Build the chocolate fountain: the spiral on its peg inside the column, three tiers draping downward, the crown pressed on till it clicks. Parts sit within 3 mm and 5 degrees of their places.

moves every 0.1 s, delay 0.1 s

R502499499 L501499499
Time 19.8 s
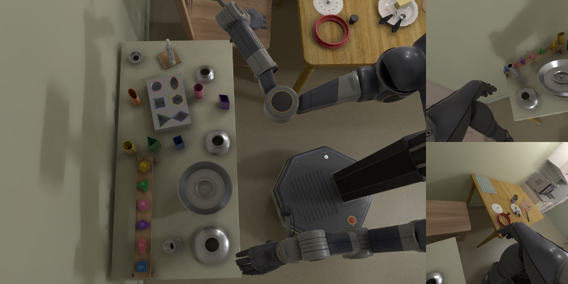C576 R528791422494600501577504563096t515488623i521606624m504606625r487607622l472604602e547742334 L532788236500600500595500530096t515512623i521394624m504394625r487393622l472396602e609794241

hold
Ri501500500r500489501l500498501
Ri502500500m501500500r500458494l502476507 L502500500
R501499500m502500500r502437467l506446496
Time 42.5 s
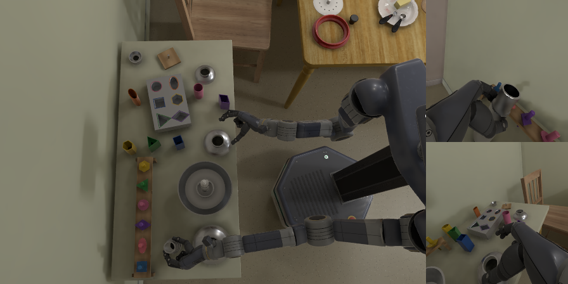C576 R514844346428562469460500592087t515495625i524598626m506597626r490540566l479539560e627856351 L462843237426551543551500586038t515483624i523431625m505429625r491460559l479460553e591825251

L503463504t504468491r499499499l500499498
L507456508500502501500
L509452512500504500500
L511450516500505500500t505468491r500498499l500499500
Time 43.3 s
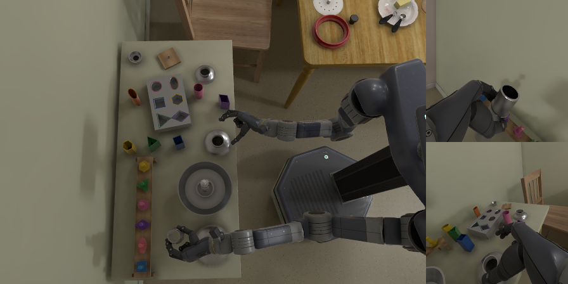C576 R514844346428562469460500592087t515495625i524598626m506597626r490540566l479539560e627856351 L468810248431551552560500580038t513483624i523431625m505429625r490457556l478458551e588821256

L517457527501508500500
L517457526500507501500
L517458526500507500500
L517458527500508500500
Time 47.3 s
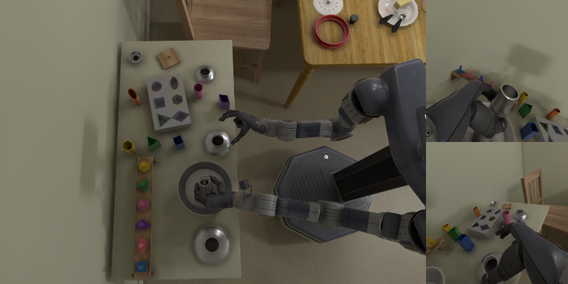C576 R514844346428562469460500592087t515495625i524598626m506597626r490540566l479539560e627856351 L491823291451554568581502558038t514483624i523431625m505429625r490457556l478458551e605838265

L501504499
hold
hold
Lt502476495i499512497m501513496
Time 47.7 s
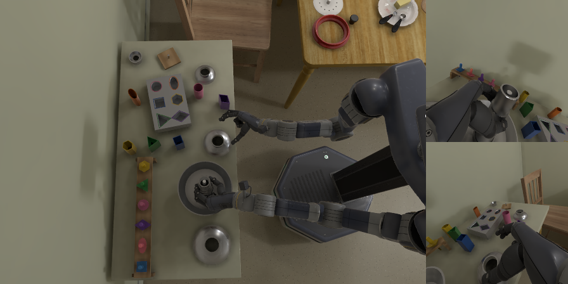C576 R514844346428562469460500592087t515495625i524598626m506597626r490540566l479539560e627856351 L491826291451554568581502558038t515483624i523431625m506429626r490457556l478458551e606838265

Lt501492499i500504499m500505499
Lt500501500i500499500m500499500
L502498499t500502500i500498500m499498500
L506496493t500502500i500497500m500497500
L511495484t500503500i500496500m500496500
L517495472500498500500t500509500i500486500m500489500r500502503l501502503
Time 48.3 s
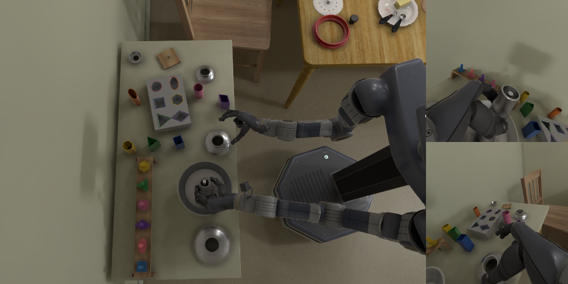C576 R514844347428562469460500592087t515495625i524598626m506597626r490540566l479539560e627856351 L492824289451554568581502558045t515487625i523427625m505426626r490457556l478458551e606839265

L520497463500495500500t500516500i500479500m500482500r500503504l500501503
L519504457499494499500t501518500i500479500m501477499r500502506l500501504
L517511455499493498500t500513499i500488500l500501502
L513518455500492499500t500505499i500493499l500500502
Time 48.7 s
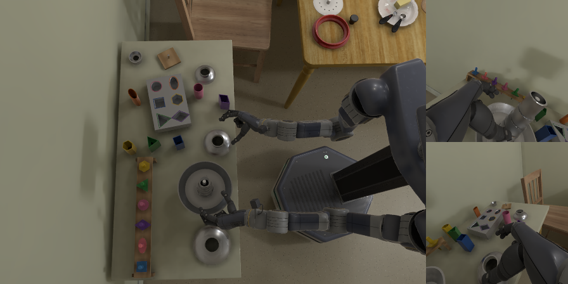C576 R515844346428562469460500592087t515495625i524598626m506597626r490540566l479539560e627856351 L500825272446555563577502564086t515505625i523404626m506404626r490460562l478460555e611843260

L509524456500493499500i500496500m500498500r500500502l500500502
L508526457499493499500r500500502
L508526457499492499500r500500502l500500502
L507528458499492499500i500501500r500500502
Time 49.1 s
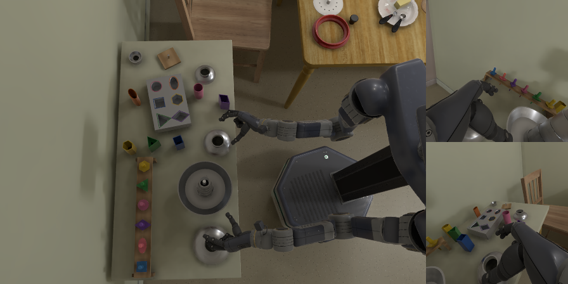C576 R514844346428562469460500592087t515495625i524598626m506597626r490540566l479539560e627856351 L504836252440557556569501572093t515507624i523398626m506399625r490460564l478460557e618848256

L506530461500493499500l501500501
L503531468500493499500l501501502
L499531477499494499500l501501501
L497525489
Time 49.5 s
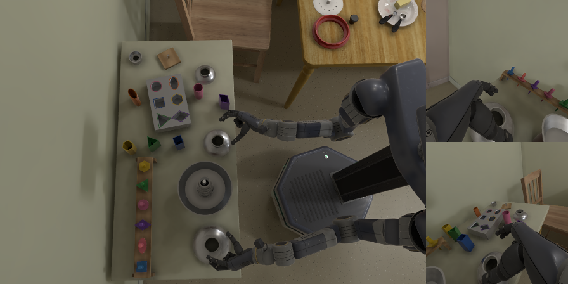C576 R515844346428562469460500592087t515495625i524598626m506597626r490540566l479539560e627856351 L505850236435558549561500580093t515507624i523400626m506399625r490460566l479460559e624851253

L496517497500499500500
L498508500
hold
L501500501
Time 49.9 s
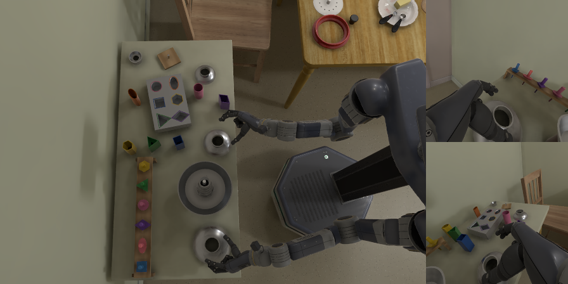C576 R514844346428562469460500592087t515495625i524598626m506597626r490540566l479539560e627856351 L503856234435558548559500580093t515507624i523399626m506399625r490460566l479461559e625851252

hold
hold
Lt500501500i499499500m500506500
Lt500502500i496497499m499528494
Lt500504500i493496499m499550472
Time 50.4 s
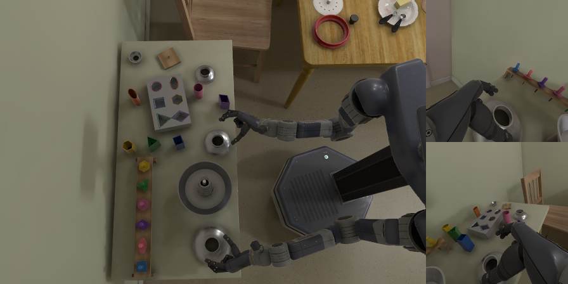C576 R514844346428562469460500592087t515495625i524598626m506597626r490540566l479539560e627856351 L503856235435558548559500581093t515507624i523399626m506401625r490460566l479461559e625851252

Lt500504499i493496498m500546457
Li496498499m502524463
Lm501507481
Lm500502493
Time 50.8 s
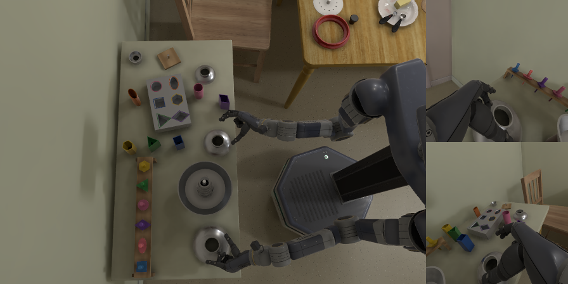C576 R515844346428562469460500592087t515495625i524598626m506597626r490540566l479539560e627856351 L503856235435558548559500581071t515512623i515396624m506455584r490460566l479461559e625851252

Lm500500495
L501500500t501496501i500504501m500500496
L498505502t501488502i500511502
L495511504t500488501i500509501
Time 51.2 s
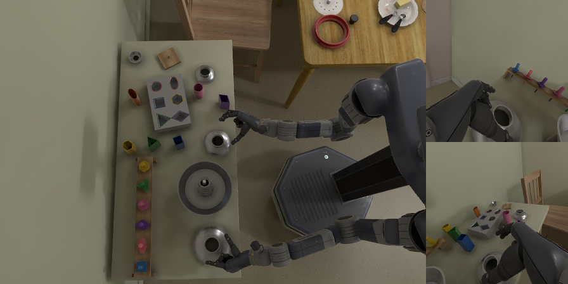C576 R515844346428562469460500592087t515495625i524598626m506597626r490540566l479539560e627856351 L503856235435558548559500581070t515511623i515396624m506456575r490460566l479461559e625851252

L494514505t500494500i500506500
L494515505t500497500i500504500
L495513505t500497500i500504500
L496510504t500489501i500510501m500500498r500500498l500500499
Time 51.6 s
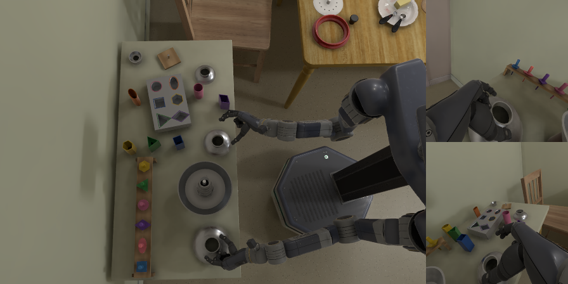C576 R514844346428562469460500592087t515495625i524598626m506597626r490540566l479539560e627856351 L501863236435558548559500581054t515500624i515406625m506457575r490460566l479461559e624851253

L499506502t500497500i500503500m500500499r500499500l500501500
L501501501t500502500i500498500m500500501r500500501l500500501
Lm500500501r500500501l500500501
hold
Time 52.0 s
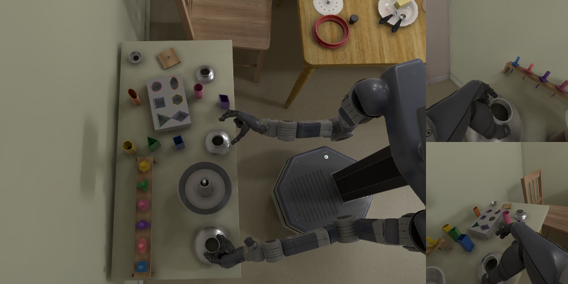C576 R514844346428562469460500592087t515495625i524598626m506597626r490540566l479539560e627856351 L499866238435558548559500581046t516495625i515411626m506457574r490460566l479461559e624851253

hold
hold
L500500500
hold
L500499500
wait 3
Lt500497500i500504500
hold
Li500504500
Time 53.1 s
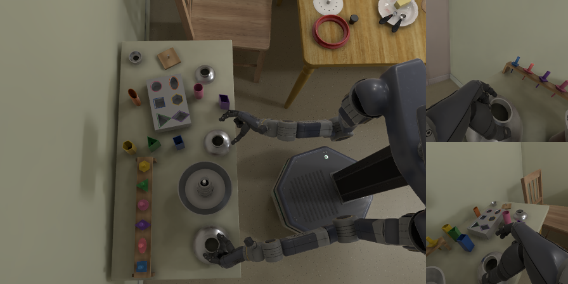C576 R514844346428562469460500592087t515495625i524598626m506597626r490540566l479539560e627856351 L499866238435558548559500581049t515497625i515410626m506457574r490460566l478461560e624850253

Lt500497500i500504500
hold
Lt500497500i500504500
Lt500497500i500504500
Li500504500
Lt500497500i500504500
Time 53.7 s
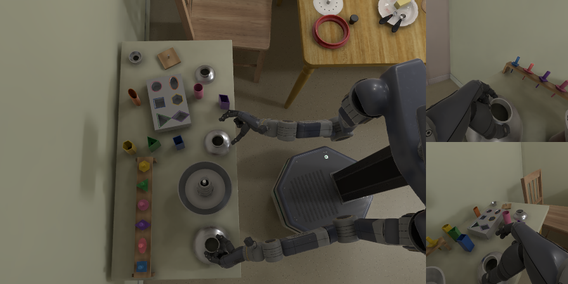C576 R514844346428562469460500592087t515495625i524598626m506597626r490540566l479539560e627856351 L499866238435558548559500581040t515492625i515418626m506457574r490460566l478461560e624850253

Li500505500
Lt500501500i500501500
Lt500489499i501512498m500500499r500500498l500500499
Lt501476497i502523495m500500497r500500497l501500497
Lt502468494i503530492r500500497
Lm500500497r500500497l501499497
Lt502467493i503532491m500500497r500500497
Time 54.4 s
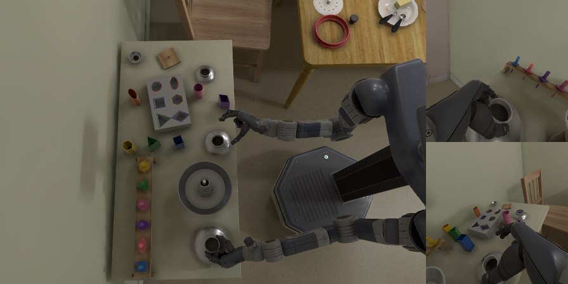C576 R514844346428562469460500592087t515495625i524598626m506597626r490540566l479539560e627856351 L499866238435558548559500581035t515489625i515422625m506457572r490460563l479461557e624850253

Lm500500497r500500497l500500498
Lm500500497r500500497l500500498
L501500500
Lm500500497r500499497l500499498
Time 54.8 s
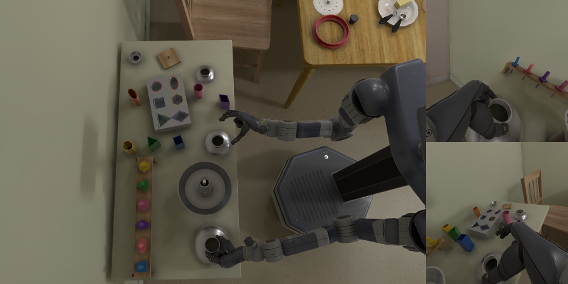C576 R515844346428562469460500592087t515495625i524598626m506597626r490540566l479539560e627856351 L499865238434558548559500581035t515489625i513422625m506457568r490460560l479460554e624850253

hold
L501501500m500500497l500499498
Lm500499498r499499499
hold
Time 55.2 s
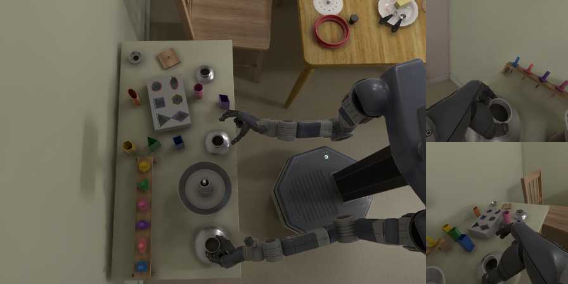C576 R515844346428562469460500592087t515495625i524598626m506597626r490540566l479539560e627856351 L499865238434558548559500581035t515489625i513422625m506456564r490459557l478459552e624850253

hold
L501492499t502467493m500499499r500499499l500499499
L501482497
L501470495
L501463495
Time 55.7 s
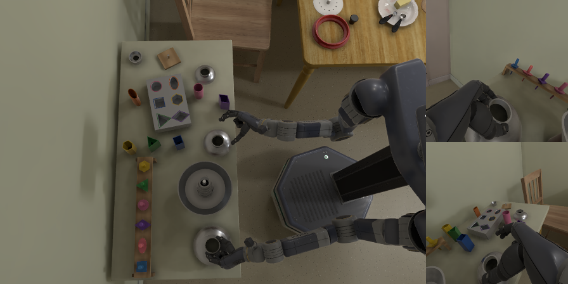C576 R514844346428563469460500592087t515495625i524598626m506597626r490540566l479539560e627856351 L499861237435558548559500581036t514489625i513422625m506455563r490458556l478458551e623850253

L501456495501502500500
L501451496501503500500
L501448499500504501500
L500447504500505501500
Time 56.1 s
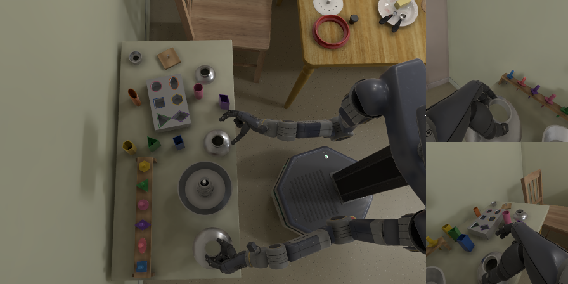C576 R514844346428562469460500592087t515495625i524598626m506597626r490540566l479539560e627856351 L499841235436558550562499579036t514489625i513422625m506455563r490458556l478458551e617848252

L499448508500505500500
L499449511500505500500
L499450516500505500500
L498452520500506500500
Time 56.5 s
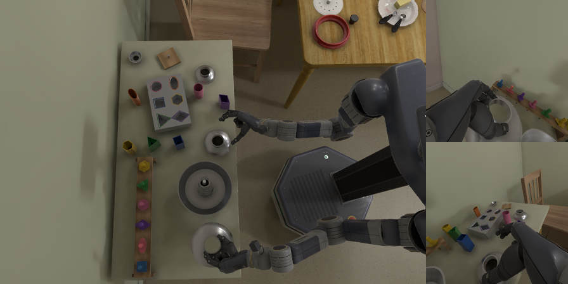C576 R514844346428562469460500592087t515495625i524598626m506597626r490540566l479539560e627856351 L499819239440558555567500574036t514489625i513422625m506455563r490458556l478458551e606841251

L497454524500506500500
L497456527500505500500
L497461533500505500500t501467493r500499500
L496468538500505501500
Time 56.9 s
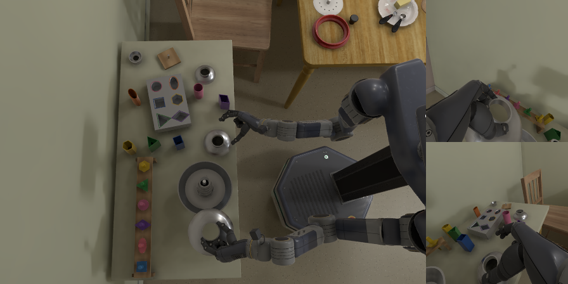C576 R514844346428562469460500592087t515495625i524598626m506597626r490540566l479539560e627856351 L497799251445558560573499568036t514489625i513422625m506455563r490458556l478458551e595831253

L495479544500505501500
L495490547500505500500
L495498546500505500500
L496502543501504501500
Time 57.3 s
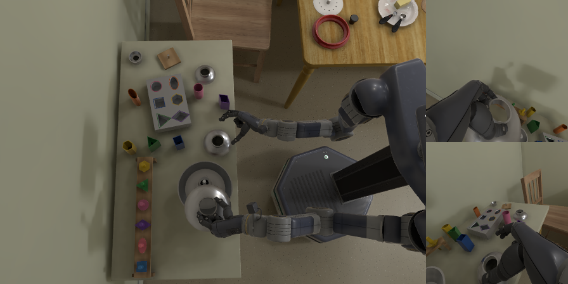C576 R514844346428562469460500592087t515495625i524598626m506597626r490540566l479539560e627856351 L494792271450558564578500562035t512489624i513422625m506455563r490457556l478458551e591824259

L497504537501503500500
L498505530500503500500
L499503523
L499503516
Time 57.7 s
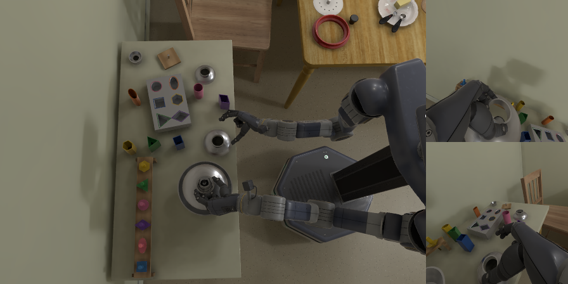C576 R514844346428562469460500592087t515495625i524598626m506597626r490540566l479539560e627856351 L493794287453558566581500558035t512489624i513422625m506455563r490457556l478458551e592823265

L500501508
hold
Lt504467493
hold
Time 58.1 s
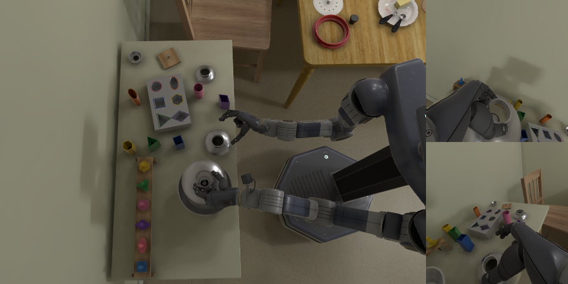C576 R514844346428562469460500592087t515495625i524598626m506597626r490540566l479539560e627856351 L492795290453558566581500558035t512489624i513422625m506455563r490457556l478458551e592823267

hold
hold
L502498499
L502497498
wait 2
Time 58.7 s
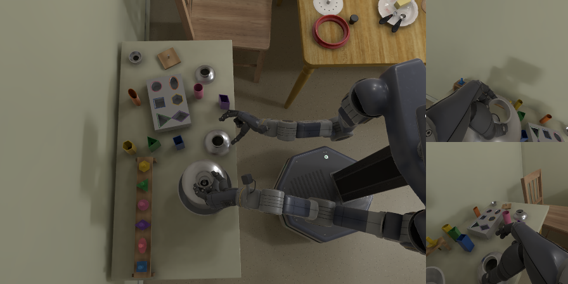C576 R514844346428562469460500592087t515495625i524598626m506597626r490540566l479539560e627856351 L492795290453558566581500558035t513489624i513422625m506455563r490457556l478458551e592823267

hold
L502507500
L501516501
L501522501
L501525501
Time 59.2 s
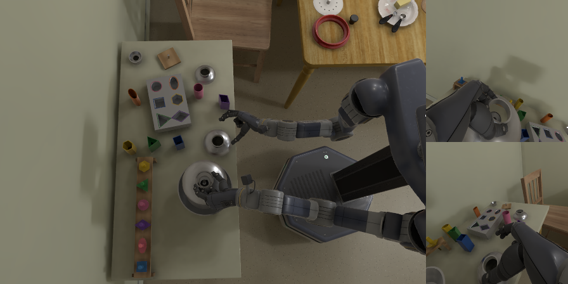C576 R514844346428562469460500592087t515495625i524598626m506597626r490540566l479539560e627856351 L492799290453558566581500558035t513489624i513422625m506455563r490457556l478458551e594825266

L502527500
L502527499
L502527499
L501528499t505467493
